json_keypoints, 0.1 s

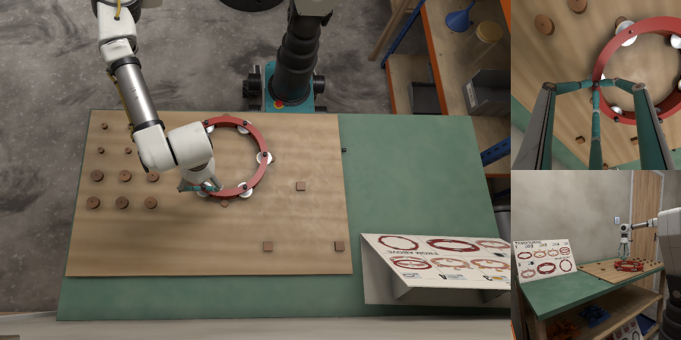R 614 -329 71, -1 0 -100, -54 84 0, 16, tips 0 -14 199, 12 7 199, -12 7 200. Base. Camera 900 -238 1020, -33 5 -94, 0 100 6
{"arm": {"points": [614.9, -328.6, 191.5, 623.7, -344.1, 71.4, 604.3, -313.7, 71.5], "thumb": [0.0, -14.4, 199.1], "index": [12.5, 7.0, 199.1], "middle": [-12.5, 7.3, 199.5]}, "base": [0.0, 0.0, 0.000]}

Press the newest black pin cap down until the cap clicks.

{"arm": {"points": [614.5, -329.4, 194.2, 623.2, -345.0, 74.2, 603.8, -314.5, 74.3], "thumb": [0.0, -14.5, 199.1], "index": [12.5, 7.1, 199.0], "middle": [-12.6, 7.3, 199.5]}, "base": [0.0, 0.1, 0.000]}
